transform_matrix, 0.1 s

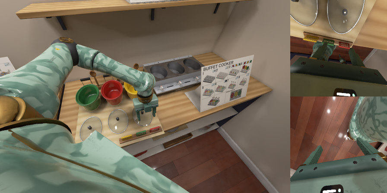R 84 -324 558, -26 0 -97, -1 100 0, 110. L 343 168 979, -13 -14 -98, 72 -69 0, 70. Base. Head 30 50. Camera 105 38 1462, 56 32 -77, 50 -87 0
right matrix: -0.967 -0.010 -0.255 0.084 -0.010 1.000 -0.001 -0.324 0.255 0.001 -0.967 0.558; gripper: 0.110
left matrix: 0.676 0.725 -0.134 0.343 0.711 -0.689 -0.142 0.168 -0.195 0.001 -0.981 0.979; gripper: 0.070
base: 0.000 0.000 0.000
head: 0.525 0.873

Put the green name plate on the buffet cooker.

left matrix: 0.676 0.724 -0.137 0.304 0.710 -0.690 -0.142 0.168 -0.197 -0.001 -0.980 0.951
